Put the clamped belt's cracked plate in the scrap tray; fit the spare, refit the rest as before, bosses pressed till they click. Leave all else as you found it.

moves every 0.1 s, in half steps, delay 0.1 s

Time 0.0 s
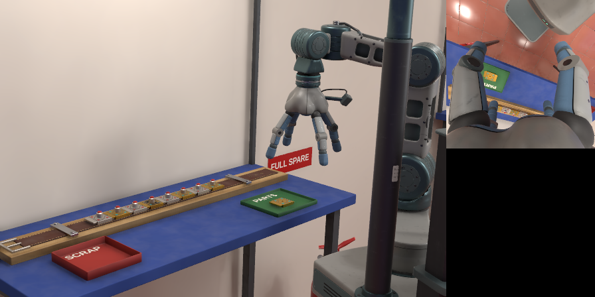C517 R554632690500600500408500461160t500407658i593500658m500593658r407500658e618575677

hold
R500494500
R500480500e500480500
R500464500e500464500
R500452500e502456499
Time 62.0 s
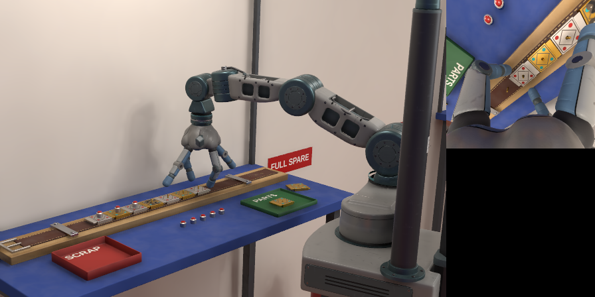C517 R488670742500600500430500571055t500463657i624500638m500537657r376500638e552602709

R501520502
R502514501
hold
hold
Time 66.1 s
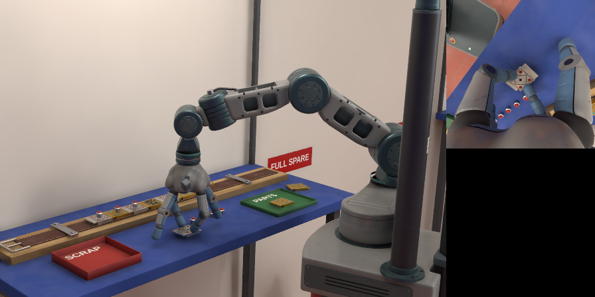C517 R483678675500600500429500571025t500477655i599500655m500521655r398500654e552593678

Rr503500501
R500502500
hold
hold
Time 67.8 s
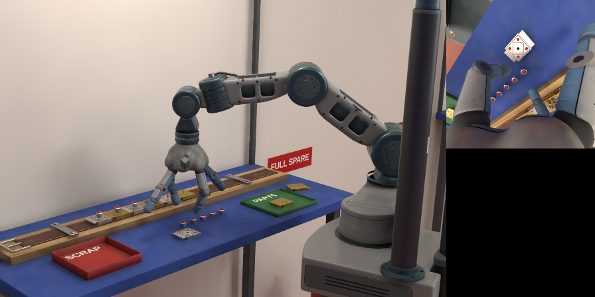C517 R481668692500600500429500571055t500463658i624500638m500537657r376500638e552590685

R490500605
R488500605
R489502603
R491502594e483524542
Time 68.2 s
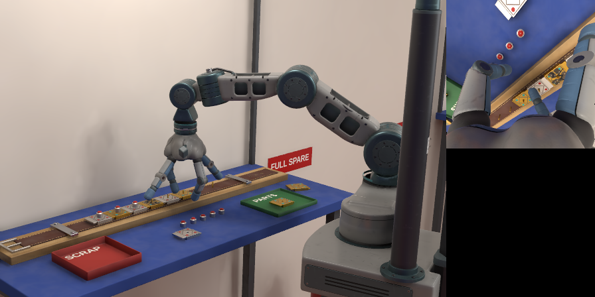C517 R479668715500600500429500571055t500463658i624500638m500537657r376500638e549593696

R492502583
R494508562
R495514541
R497520519
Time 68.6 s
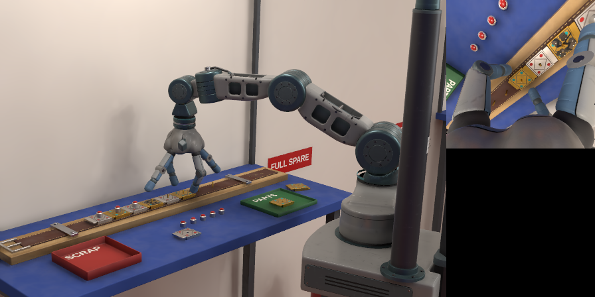C517 R478669730500600500429500571055t500463658i624500638m500537657r376500638e545598705

R500522506
R499520498
R499514498
hold
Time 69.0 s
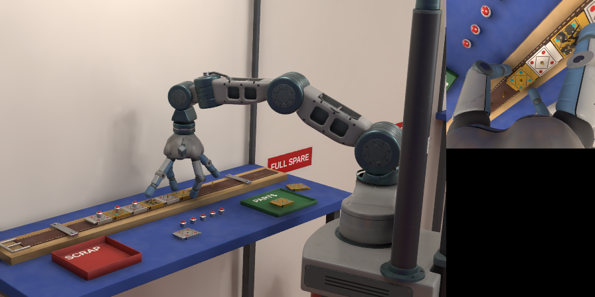C517 R477674732500600500429500571055t500463658i624500638m500537657r376500638e544600706

R500502500
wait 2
Rt500506499m500496500
hold
Rt500506500
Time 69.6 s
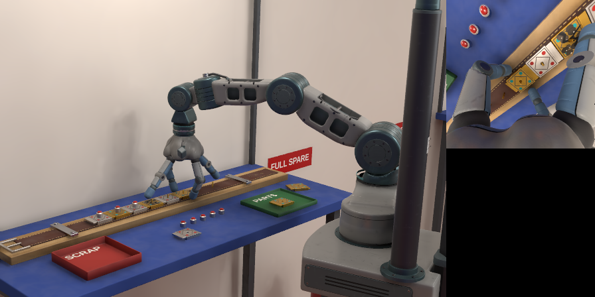C517 R477674732500600500429500571053t500464658i624500638m500537657r376500638e544600706

Rt500505500m500496500
Rt500505500m500496500
Rt500505500m500496501
Rt500500499m500496500
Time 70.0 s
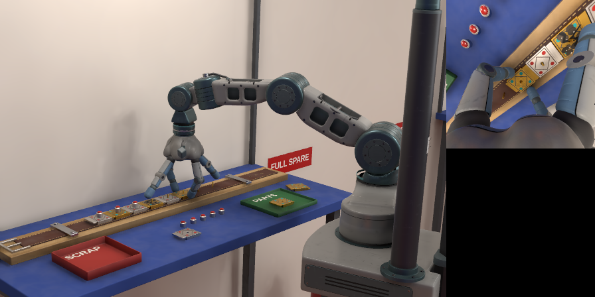C517 R477674732500600500429500571041t500471658i624500638m500532657r376500638e544600706

Rt500505498i499500501m500493498r501500501
Rt500515493i496500503m500479490r504500504
Rt500513495i494500505m500482492r506500505
Rt500508497i494500505m500489495r507500506
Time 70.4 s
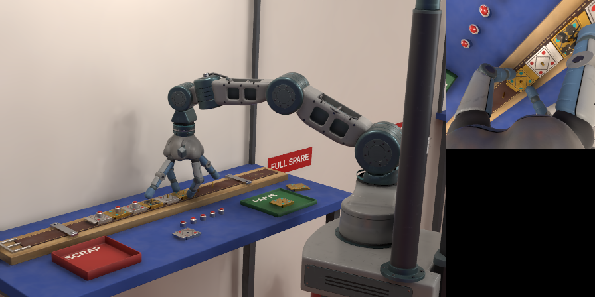C517 R477674732500600500429500571027t500478655i622500640m500524655r378500640e544600706

Ri494500505m500494498r506500505
R500500500t500504499i494500505m500493497r506500505
R500492500t500505499i495500504m500492497
R500478500t500506498i497500502m500491496r502500501
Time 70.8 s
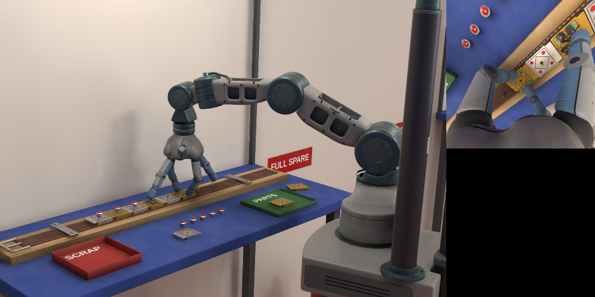C517 R477673732500600500429500571025t500479655i615500646m500523655r385500646e544600706

R500466500i499500501m500490495
R508466492500494500500t500507497i499500501m500488495
R521474480500484500500t500508496m500487494r504500502
R536484465500476500500t500509496i501500499m500486494r504500503
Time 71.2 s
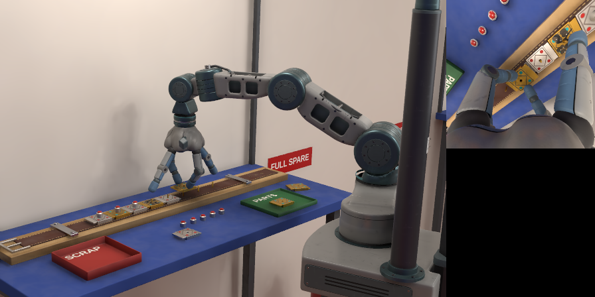C517 R479667731500600500427500568025t500479655i613500647m500523655r387500647e545597705

R547490454500468500500t500510495i503500498m500485493r504500503e553478467
R555496445500464500500i502500499m500484492r503500502e558478463
R559500442500462500500t500511494i499500501m500483491r503500502
R557502443499462498500t500512494i499500501m500481490
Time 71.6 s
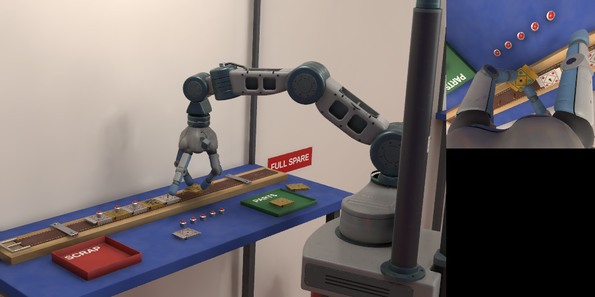C517 R489666721499600501413499549025t500479655i615500646m500523655r391500650e555592699

R555498445499462498500
R557504445498462499500t500513493m500479489r502500501
R555508445498462499500t500514493m500478488r503500502
R554516448499462498500
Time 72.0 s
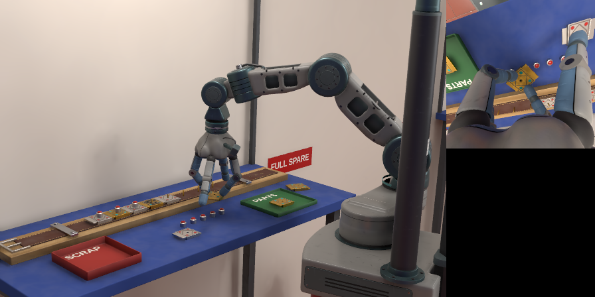C517 R501667709499600500403499523025t500479655i614500647m500523655r394500651e567585690

R551530451500464500500t500515492i499500501m500476487r503500502e534468472
R541538460500468500500t500516491i498500501m500475485e518470484
R525542477499472498500e501482498
R511538489499482498500t500517490i498500501m500473484e492498502
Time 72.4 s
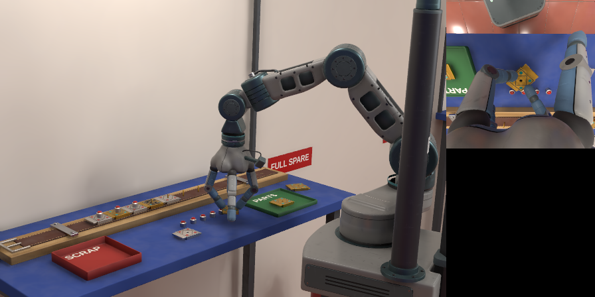C517 R510673699499600501400499497025t500479655i612500648m500523655r397500653e575578684

R505528496t500518490i494500504m500472483r501500500e493500504
R502518499500498500500t500512494i493500505m500480488r502500501e496504501
R498512501t500508497i493500504m500488494r503500501e496504501
R499506498t500489509i517500487m500515512r478500484
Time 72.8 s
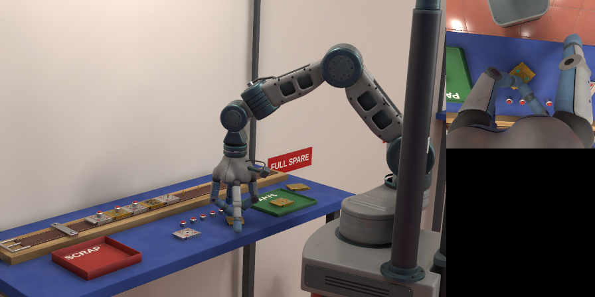C517 R511679698500600501400500491000t500492649i606500652m500505646r398500654e573578685

R500502500t500490508m500513510
Rt500493506m500510508
R500500500t500498503m500502503
Rt500500502m500500502
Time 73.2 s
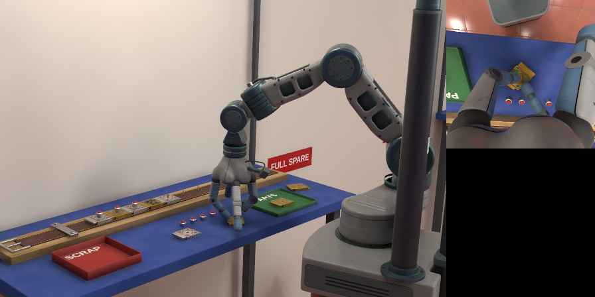C517 R511679698500600501400500491009t500486655i623500639m500515655r378500639e573578685

Rt500501502m500499502
Rt500502501m500498501
Rt500504501m500496501
Rt500500501m500501500
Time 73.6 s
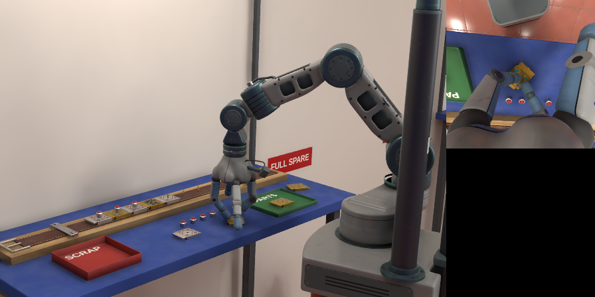C517 R511678698500600501400500491006t500488657i624500638m500513657r376500638e573578685

R500498500t500481500m500518500
R500486500t500468499m500532499
R493472504500508500500t500471498m500525500
R484460509500518500500t500488500m500511500
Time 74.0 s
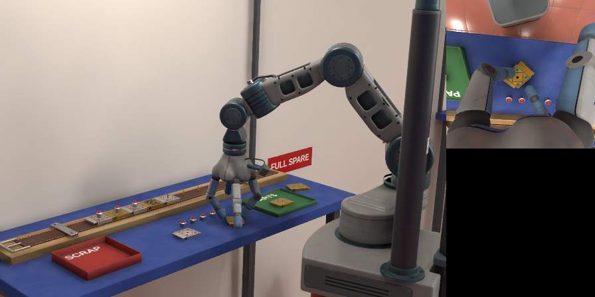C517 R511676698500600501400500492047t500466657i624500638m500532657r376500638e573578685

R464464520500528500500t500500501m500501500
R444474530500534500500t500504501
R434486537500538500500
R430494538500538500500m500499500
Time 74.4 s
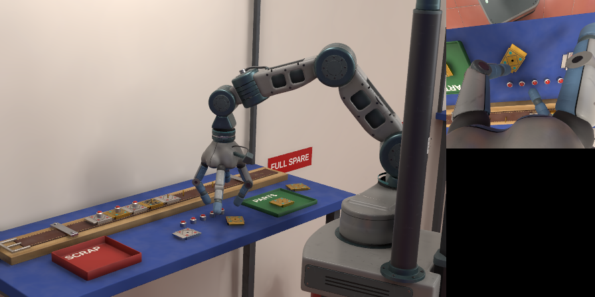C517 R502669703500600500401500513057t500462657i624500638m500538657r376500638e570578688

R428498539500538500500e439540527
R428500539500538500500
R430500538501538502500
R428502539501538502500
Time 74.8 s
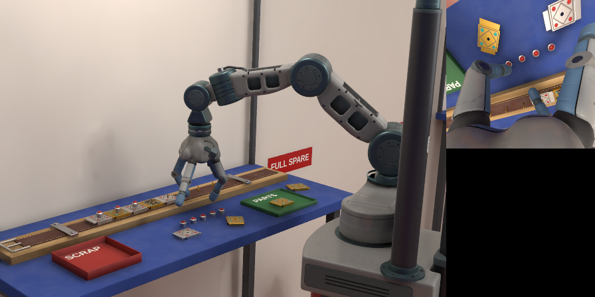C517 R487669711501600500409501541055t500463657i624500638m500537657r376500638e556586694

R430502538501536502500
R430502538501536502500
R440506531501532502500
R456512523500526500500
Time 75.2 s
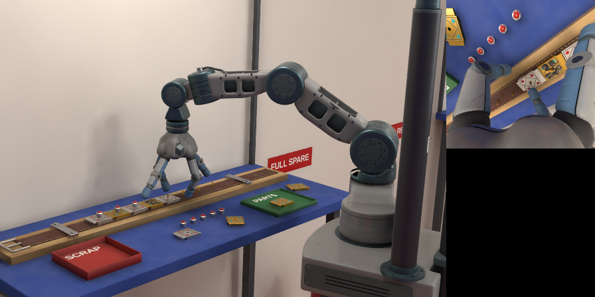C517 R472669720500600500423500564055t500463657i624500638m500537657r376500638e542592700

R477518513501514502500
R491524505501506502500
R500522500
R500516500e500510500
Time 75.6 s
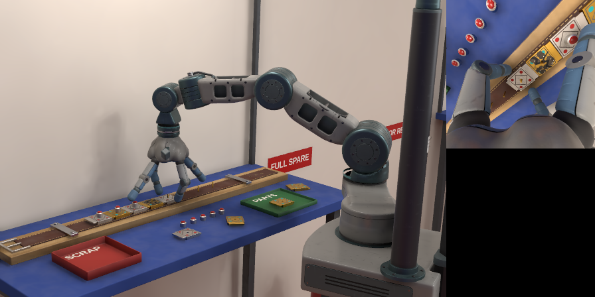C517 R468674722500600499430500571055t500463657i624500638m500537657r376500638e536596702

R500508500e500508500
Re502504499
hold
hold
R500496500t500502500m500498500
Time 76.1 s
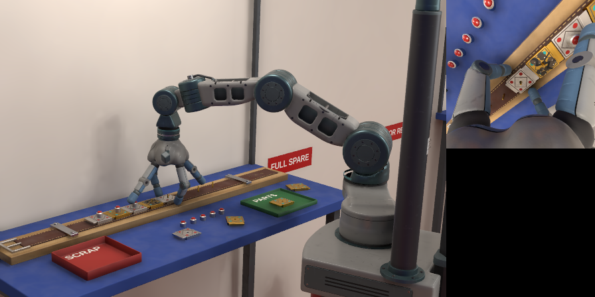C517 R468675722500600500430500571055t500463657i625500638m500537657r376500638e536598702

R500494500t500505500m500496500
R500498500m500496500
R500506500t500505500m500496500
R500508500t500505500m500496500
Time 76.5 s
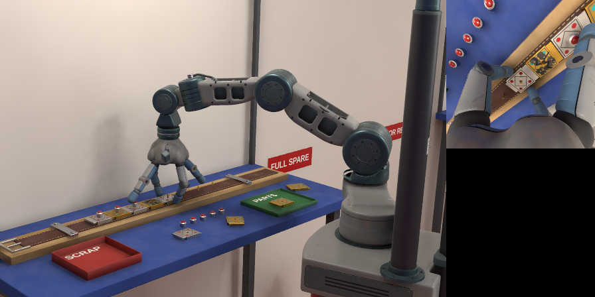C517 R468674722500600500430500571047t500467657i625500638m500533657r376500638e536597702

Rt500505500m500496500
Rt500505500m500496500
Rt500504498i499500501m500493497r500500501
Rt500513493i496500503m500478490r503500503
Rt500522488i493500506m500466481r507500506
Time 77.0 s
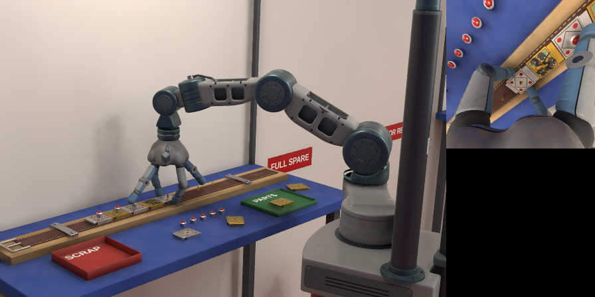C517 R468675722500600499430500571041t500471658i625500638m500531658r376500638e536598703

Rt500524488m500464479
R502500501t500522489i493500506r507500505
R502490501m500464479r507500505
R502478499r507500505
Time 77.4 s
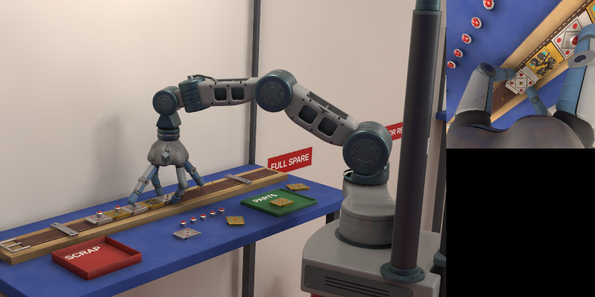C517 R467675722499600499429500571037t500473656i623500639m500530657r381500642e536598703

R500466500r507500505
R499462498502498499500i493500505r507500505
R499468482502494499500i493500505r507500505
R500478456500486500500i493500505r507500504
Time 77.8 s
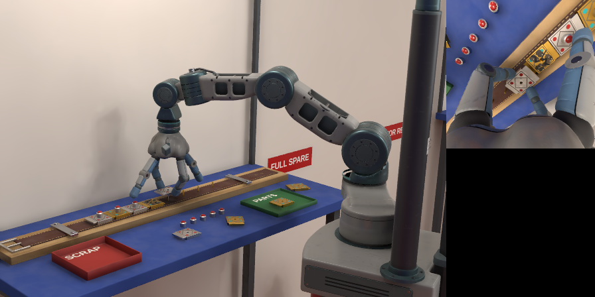C517 R468669722500600500429500571037t500473656i616500645m500530657r389500648e537595702

R500488427500478500500i493500505r507500504e514492467
R501494406500472500500i493500505r508500504
R501500392500468500500i493500504
R500500388500468500500i494500504m500463478r506500503
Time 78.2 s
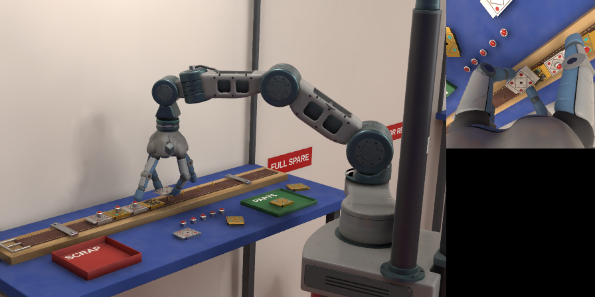C517 R468666708500600500420500560037t500473656i608500651m500530657r397500653e539593695

R500500388500468500500
R500500388500468500500
R502504387499466498500i500500499e497500453
R502508387499466498500i502500498
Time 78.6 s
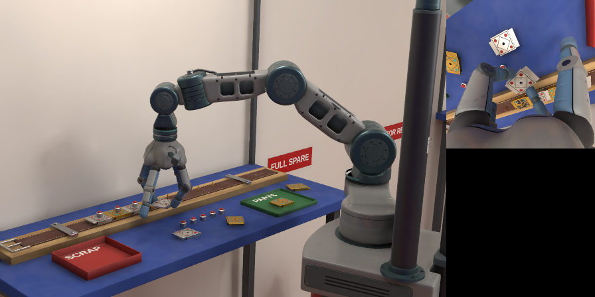C517 R468666684499600501408499539037t500473656i602500654m500529657r402500655e539589685

R501524398498468501500i501500499
R501538413498472501500i496500502
R500544442498478501500
R500542469500484500500
